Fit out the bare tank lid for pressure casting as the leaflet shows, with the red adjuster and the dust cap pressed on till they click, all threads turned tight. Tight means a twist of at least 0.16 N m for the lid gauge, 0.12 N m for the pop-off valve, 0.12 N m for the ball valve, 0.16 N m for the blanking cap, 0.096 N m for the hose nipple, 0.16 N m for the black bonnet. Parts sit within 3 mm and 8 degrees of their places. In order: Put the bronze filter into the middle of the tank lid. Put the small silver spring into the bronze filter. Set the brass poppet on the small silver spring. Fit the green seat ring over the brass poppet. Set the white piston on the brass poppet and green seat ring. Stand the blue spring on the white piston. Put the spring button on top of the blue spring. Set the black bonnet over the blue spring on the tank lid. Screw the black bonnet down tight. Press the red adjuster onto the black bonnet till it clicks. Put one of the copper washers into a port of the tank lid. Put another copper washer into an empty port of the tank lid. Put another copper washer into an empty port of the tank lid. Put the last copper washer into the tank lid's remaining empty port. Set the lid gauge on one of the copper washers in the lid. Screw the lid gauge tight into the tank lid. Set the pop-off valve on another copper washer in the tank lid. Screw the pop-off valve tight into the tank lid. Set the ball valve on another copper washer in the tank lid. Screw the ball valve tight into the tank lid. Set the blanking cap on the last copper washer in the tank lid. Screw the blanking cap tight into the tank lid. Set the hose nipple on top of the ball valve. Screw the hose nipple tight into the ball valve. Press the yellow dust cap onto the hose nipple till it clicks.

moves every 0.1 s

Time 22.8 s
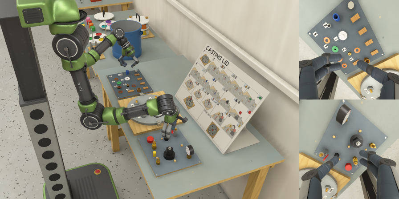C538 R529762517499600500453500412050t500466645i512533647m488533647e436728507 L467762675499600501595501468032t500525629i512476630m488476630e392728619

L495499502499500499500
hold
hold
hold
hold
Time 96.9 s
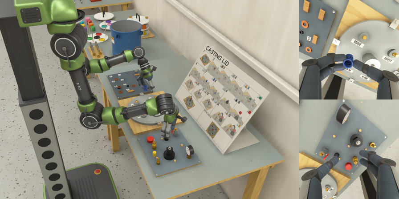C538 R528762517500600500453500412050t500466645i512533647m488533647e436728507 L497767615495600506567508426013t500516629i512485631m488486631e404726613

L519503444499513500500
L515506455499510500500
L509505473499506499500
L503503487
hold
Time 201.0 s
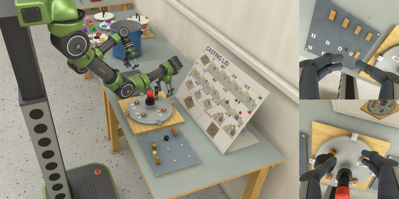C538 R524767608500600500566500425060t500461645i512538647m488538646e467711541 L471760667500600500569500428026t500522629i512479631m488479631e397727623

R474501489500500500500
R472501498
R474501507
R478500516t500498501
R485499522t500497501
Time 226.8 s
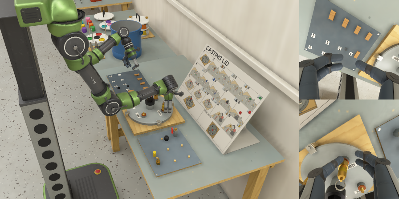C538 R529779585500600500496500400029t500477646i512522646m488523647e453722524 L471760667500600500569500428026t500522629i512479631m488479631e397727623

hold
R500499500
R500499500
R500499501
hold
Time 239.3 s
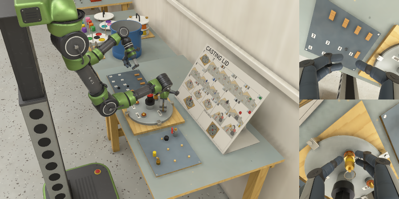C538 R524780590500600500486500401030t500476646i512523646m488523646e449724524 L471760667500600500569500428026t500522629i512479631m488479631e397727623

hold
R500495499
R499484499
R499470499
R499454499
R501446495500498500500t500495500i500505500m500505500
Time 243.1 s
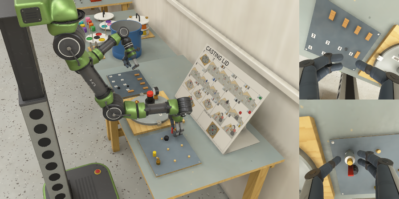C538 R538786546500600500538500407038t500473646i512527647m488527646e460721514 L471760667500600500569500428026t500522629i512479631m488479631e397727623

Rt500506500i500495500m500495500
Rt500505500i500495500m500495500
Rt500506500i500495500
Rt500506500i500495500m500495500
Rt500506500i500495500m500495500
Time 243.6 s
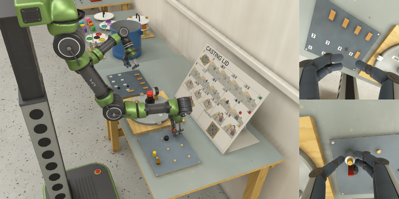C538 R538786546500600500538500407023t500480646i512520647m488521646e460721514 L471760667500600500569500428026t500522629i512479631m488479631e397727623

Rt500506500i500495500
Rt500500499i500498500m500495500
Rt500502499m500499500
Rt500508497i500495498m500496498
Rt500515495i500491497m500493497
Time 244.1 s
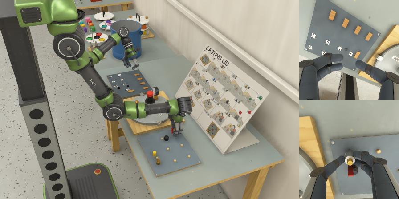C538 R538786546500600500538500407018t500482646i512518647m488517647e460721514 L471760667500600500569500428026t500522629i512479631m488479631e397727623

Rt500517493i500488496m500489496
hold
Rt500514494i500487495
hold
hold
R499491499
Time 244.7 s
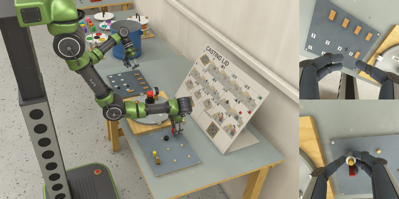C538 R538786546500600500538500407016t500485645i512518647m488517646e460721514 L471760667500600500569500428026t500522629i512479631m488479631e397727623

R498481500
R492469503
R483462509
R469461516
R458464524
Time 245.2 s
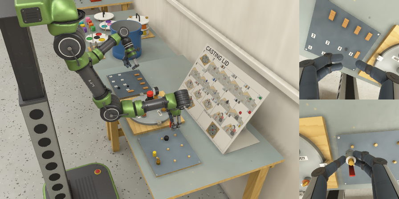C538 R534774548501600500538500407016t500485645i512518647m488517646e455723514 L471760667500600500569500428026t500522629i512479631m488479631e397727623

R450470530
R448476535
R448481539
R449485542
R451489545
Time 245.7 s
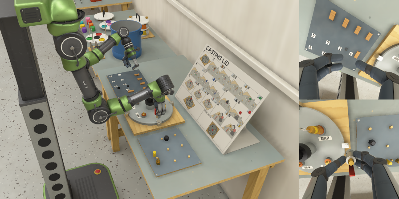C538 R513764563501600500538499407016t500485645i512518647m488517646e440727515 L471760667500600500569500428026t500522629i512479631m488479631e397727623

R453492547
R456495550
R458497552
R462499555
R465502557
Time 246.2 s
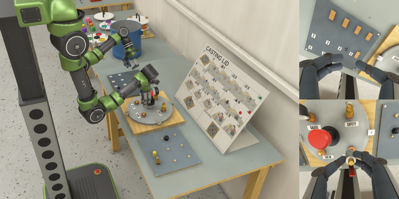C538 R494762584501600499538499407016t500485645i512518647m488517646e434728516 L471760667500600500569500428026t500522629i512479631m488479631e397727623

R468507558
R472512557
R478518547
R485521535
R492516520
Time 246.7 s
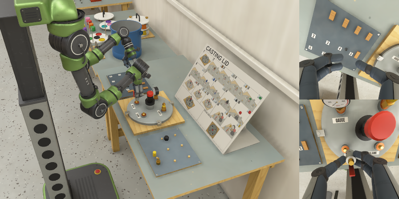C538 R483768606500600499538499407016t500485645i512518647m488517646e436727523 L471760667500600500569500428026t500522629i512479631m488479631e397727623

hold
Rt500513495i500486495m500488496
R500500499
hold
hold
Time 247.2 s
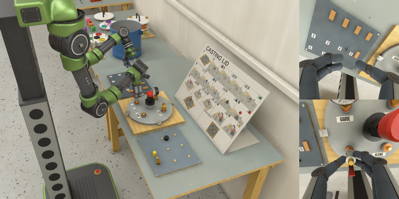C538 R482770608500600500538500407016t500485645i512518647m488517646e436726524 L471760667500600500569500428026t500522629i512479631m488479631e397727623

hold
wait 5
R500502498500499500500
R500505498500498500500
R499507499
R499508499
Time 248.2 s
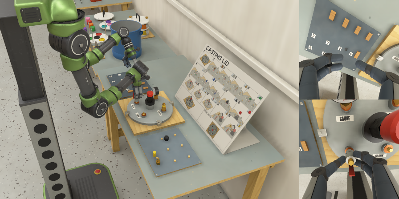C538 R482772608500600500539500408016t500485645i512518647m488517646e436726524 L471760667500600500569500428026t500522629i512479631m488479631e397727623

hold
hold
hold
R500500498
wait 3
Rt500507497i500494498m500495498
Rt500499500i500499500m500499500
Rt500499500i500502500m500502500
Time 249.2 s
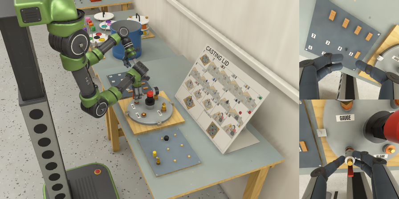C538 R482773608500600500539500408017t500482646i512516646m488516646e436726524 L471760667500600500569500428026t500522629i512479631m488479631e397727623

Rt500498500i500503500m500503500
Rt500497500i500504500m500504500
Rt500492500i500508500m500508500
Rt500482499i500515500m500516500
Rt500486499m500513500
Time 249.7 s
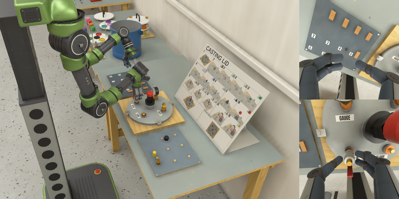C538 R482774608500600500539500408035t500473646i512525646m488525646e436726524 L471760667500600500569500428026t500522629i512479631m488479631e397727623

Rm500509500
Rt500498500
hold
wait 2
R500500498
R505497496500504500500
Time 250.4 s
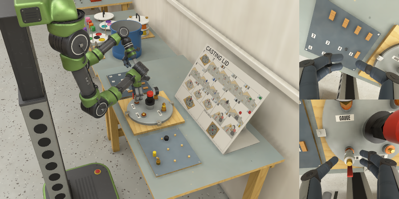C538 R482774608500600500539500408052t500464645i512534646m488533646e436726524 L471760667500600500569500428026t500522629i512479631m488479631e397727623

R513494495500511500500
R518490492500518500500
R518488486500522500500
R514487479500520500500
R509487474
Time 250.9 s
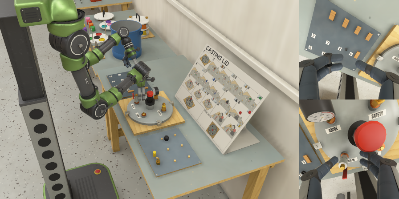C538 R489769603500600500515500401052t500464645i512534646m488533646e436727522 L471760667500600500569500428026t500522629i512479631m488479631e397727623

R502490472500506500500
R496494473
R488497476
R482499482
R477500489
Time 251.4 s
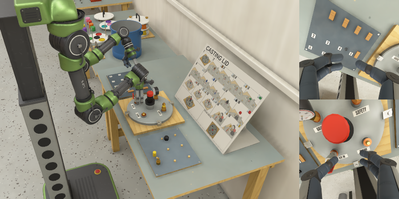C538 R486767593500600500512500401052t500464645i512534646m488533646e430728515 L471760667500600500569500428026t500522629i512479631m488479631e397727623

R474500497
R475499506
R479500513
R485500520
R493500524
